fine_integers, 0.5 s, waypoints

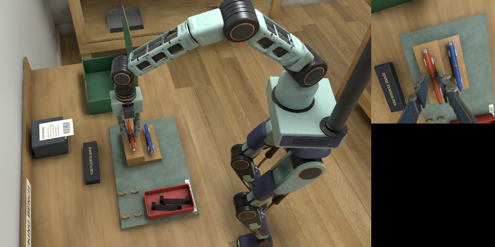R 593 124 108, 0 0 -100, -96 -26 0, 25. Base. Camera 427 920 1118, -2 -64 -77, -100 -1 3
59263,12352,10799,24969,-19061,99,2504,0,0,0

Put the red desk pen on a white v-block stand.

53894,11188,19426,25004,-19093,145,10208,-8,-6,0
